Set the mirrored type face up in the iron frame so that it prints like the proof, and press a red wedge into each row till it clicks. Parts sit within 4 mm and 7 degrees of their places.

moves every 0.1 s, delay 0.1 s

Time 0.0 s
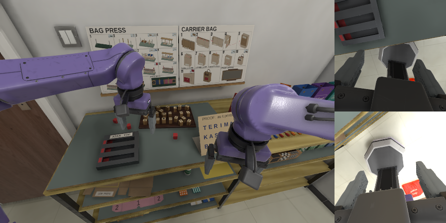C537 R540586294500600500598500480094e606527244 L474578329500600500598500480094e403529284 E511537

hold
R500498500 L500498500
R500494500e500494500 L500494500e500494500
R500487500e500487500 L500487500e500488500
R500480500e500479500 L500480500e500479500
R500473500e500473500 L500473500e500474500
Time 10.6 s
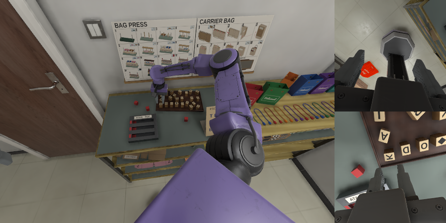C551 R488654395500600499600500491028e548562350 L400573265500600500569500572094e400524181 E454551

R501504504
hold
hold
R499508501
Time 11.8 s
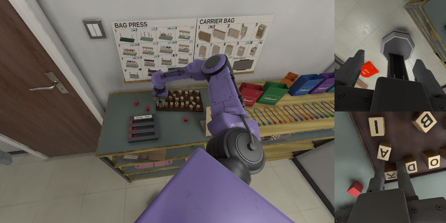C551 R488663397500600500599500489028e544566351 L400572265500600500569500572094e400524181 E454551

hold
hold
R500500500500500499472
hold
hold
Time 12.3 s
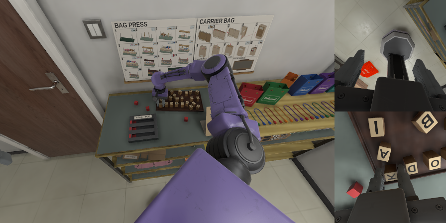C551 R488664397500600500599500489021e544566351 L400572265500600500569500572094e400524181 E454551

hold
R500495500
R500485499
R499475496500496500500
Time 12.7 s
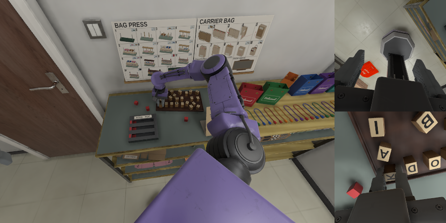C551 R488663397500600500599500489021e544566351 L400572265500600500569500572094e400524181 E454551

R498469490500489500500
R495470479500476500500
R491476467500462500500e520492496
R488484457500450500500e520496496
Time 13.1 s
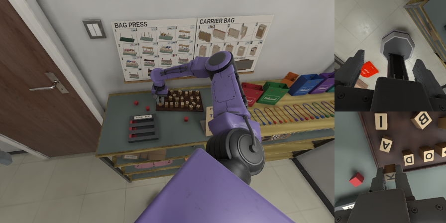C551 R488655394500600500600500502021e549561350 L400572265500600500569500572094e400524181 E454551

R486491451500443500500e517501497
R486495449500440500500e513503498
R486498448500439500500
R486500447500438500500
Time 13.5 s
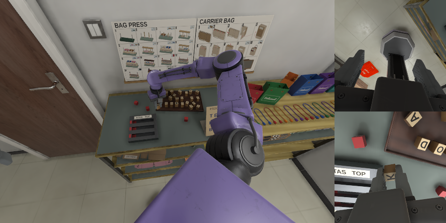C551 R483652380500600501583499556021e554562349 L400572265500600500569500572094e400524181 E454551

R486502447499438500500
R486504449499440500500
R487506453499445500500e496505502
R489507459500452500500
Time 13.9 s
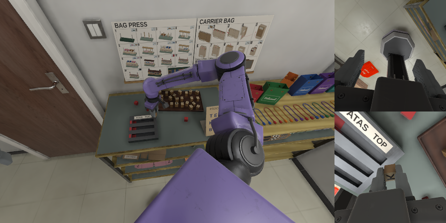C551 R479652364500600500533500594021e554562349 L400573265500600500569500572094e400524181 E454551

R491508466500460500500
R494507476500471500500
R496504485
R498502493500492500500
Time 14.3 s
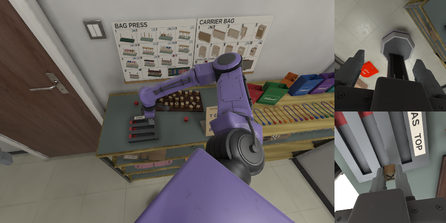C551 R477655354500600500492500600021e552564350 L400573265500600500569500572094e400524181 E454551

hold
hold
hold
R501505499
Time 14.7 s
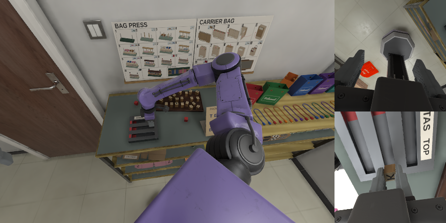C551 R476655353500600500488500599021e552564350 L400573265500600500569500572094e400524181 E454551

R501509499499500501500
R501513499
R501513499
R501512500
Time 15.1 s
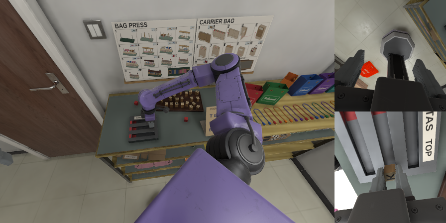C551 R476658353499600500488500599021e551565350 L400573265500600500569500572094e400524181 E454551

R501511500
R501509500
R501507500
hold
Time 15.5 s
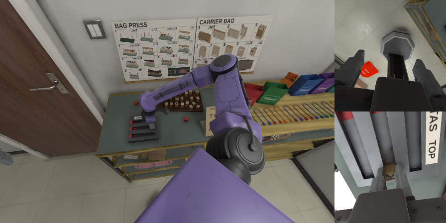C551 R477661353499600500488500599021e551566350 L400573265500600500569500572094e400524181 E454551

R501502500
hold
hold
R500500500501500500510
R500500500500500500506
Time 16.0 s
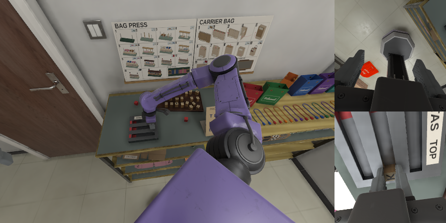C551 R477662353499600500488500599025e551566350 L400573265500600500569500572094e400524181 E454551

hold
hold
R500495500
R500485500
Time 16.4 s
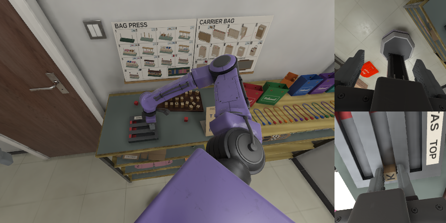C551 R477662353499600500488500599027e551566350 L400573265500600500569500572094e400524181 E454551

R508477503500497500500
R522473510500492500500e532501492
R540476518500487500500e551508486
R555482527500482500500e561516480
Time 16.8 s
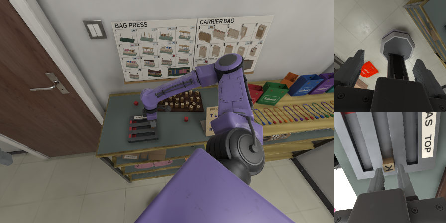C551 R482655355499600500482500598027e559565348 L400573265500600500569500572094e400524181 E454551

R565489532500479500500e566523474
R570495536500477499500e564529469
R572499536500476499500e559532466
R572501537501476499500
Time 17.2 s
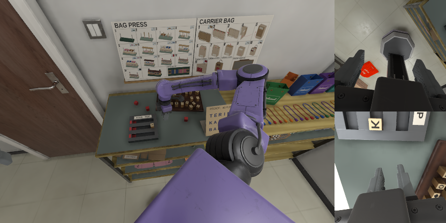C551 R501651365499600499461500592027e578572340 L400572265500600500569500572094e400524181 E454551

R573501537501476499500
R574502538501476499500
R574502538501476499500
R574504538500476499500
